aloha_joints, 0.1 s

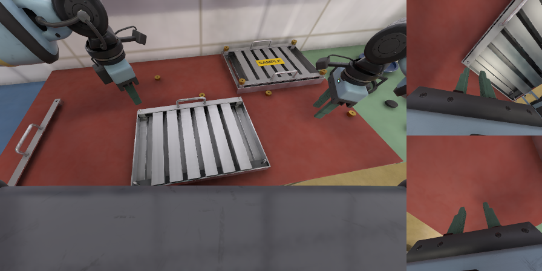R joints 109 66 -75 103 88 -96 -35, 492 -389 70, 0 1 -100, 95 -32 -1, 40. L joints 133 44 -98 106 -79 89 8, 496 208 122, 1 0 -100, -80 -60 0, 23. Torso joints 385. Base. Head 0 60. Camera 189 0 421, 50 0 -87, 0 -100 0
[2.328, 0.770, -1.711, 1.850, -1.387, 1.558, 0.144, 0.21, 1.895, 1.158, -1.313, 1.793, 1.533, -1.678, -0.616, 0.36, 0.385, 0.000, 0.000, 0.000, -0.001, 1.048]

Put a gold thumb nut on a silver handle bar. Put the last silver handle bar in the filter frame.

[2.353, 0.914, -1.733, 1.913, -1.395, 1.581, 0.221, 0.21, 1.888, 1.186, -1.306, 1.733, 1.522, -1.673, -0.867, 0.36, 0.385, 0.000, 0.000, 0.000, -0.002, 1.046]
